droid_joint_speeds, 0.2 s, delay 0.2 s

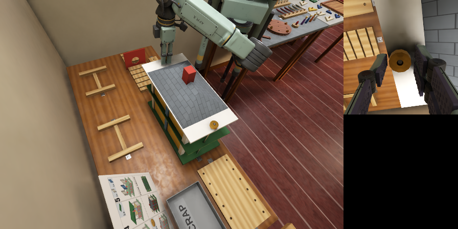R joints -11 111 64 101 63 110 139, 532 -303 303, 0 0 -100, 85 52 0, 38. Torso joints 610. Base. Camera 1119 -164 771, -54 -7 -84, -23 97 7

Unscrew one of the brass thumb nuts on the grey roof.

[0.00, -0.01, 0.00, 0.00, 0.02, 0.00, 0.06, 0.81, 0.000, 0.000, 0.000, 0.00]
